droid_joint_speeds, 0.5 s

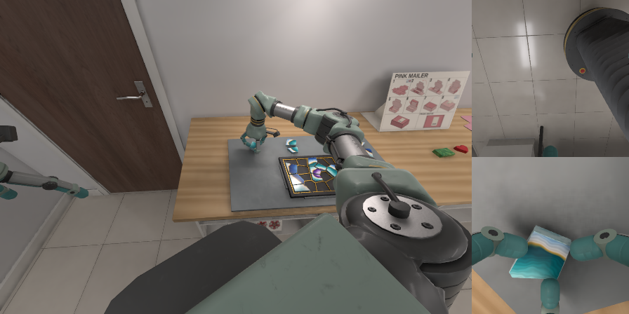R joints 64 52 -69 76 -138 104 72, 539 -413 35, 0 0 -100, -12 99 0, 40, tips 0 -30 134, 24 13 132, -24 13 132. L joints 107 49 -81 120 -116 129 -62, 395 220 316, 0 0 -100, 0 -100 0, 142, tips 0 82 147, 71 -41 147, -71 -41 147. Torso joints 427. Base. Head -31 48. Camera 95 -41 611, 57 -34 -75, -51 -86 0

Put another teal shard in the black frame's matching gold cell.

[-0.42, 0.69, 0.23, 0.77, 0.18, -0.18, 0.64, 0.82, 0.000, 0.002, -0.002, 0.000, -0.001, 0.000, 0.002, 0.000, -0.002, 0.00, 0.00, 0.00, 0.00, 0.00, 0.00, 0.00, 0.00, 0.000, 0.000, 0.000, 0.000, 0.000, 0.000, 0.000, 0.000, 0.000, 0.000, 0.000, 0.000, 0.000, 0.00, 0.00]
